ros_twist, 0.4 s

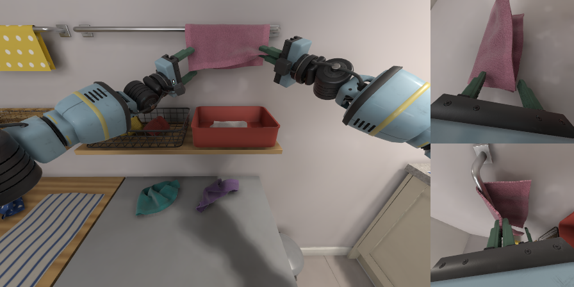R 714 -144 600, 73 62 27, 35 -1 -94, 5. L 762 79 567, 69 -62 38, 47 -1 -88, 69. Base. Head 0 30. Camera 147 0 612, 87 0 -50, 0 -100 0

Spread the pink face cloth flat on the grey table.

right_twist: {linear: {x: 0.000, y: 0.000, z: 0.000}, angular: {x: 0.00, y: 0.00, z: 0.00}}
right_gripper: {position: 0.003}
left_twist: {linear: {x: -0.005, y: -0.001, z: 0.005}, angular: {x: 0.00, y: 0.02, z: 0.00}}
left_gripper: {position: 0.053}
cmd_vel: {linear: {x: 0.000, y: 0.000}, angular: {z: 0.000}}
head: {pan: 0.00, tilt: 0.00}
